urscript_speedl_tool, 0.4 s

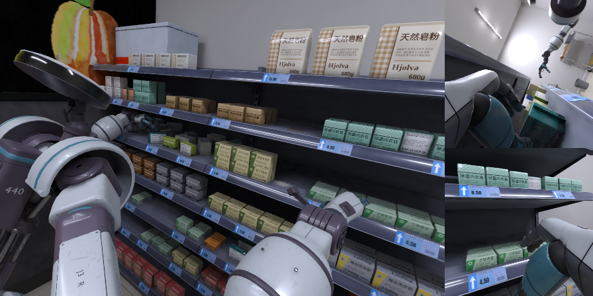R 370 336 612, 21 63 75, 86 -49 17, 119, tips 21 -14 152, 30 130 154, 6 130 155. L -397 308 1404, 82 56 -10, -33 61 72, 51, tips 22 -22 153, 30 -93 154, 6 -94 155. Base. Camera 1501, 3 26 96, 100 -10 0

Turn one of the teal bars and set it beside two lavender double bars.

speedl(in_tool([0.000, 0.000, 0.000, 0.00, 0.00, 0.00]), a=5) # right
rq_move(0) # right
set_thumb([0.000, 0.000, 0.000]) # right
set_index([0.000, 0.000, 0.000]) # right
set_middle([0.000, 0.000, 0.000]) # right
speedl(in_tool([0.006, 0.007, 0.022, -0.10, 0.06, 0.13]), a=5) # left
rq_move(118) # left
set_thumb([0.000, 0.018, 0.000]) # left
set_index([0.000, -0.019, 0.000]) # left
set_middle([0.000, -0.021, 0.000]) # left
set_base([0.000, 0.000, 0.000])
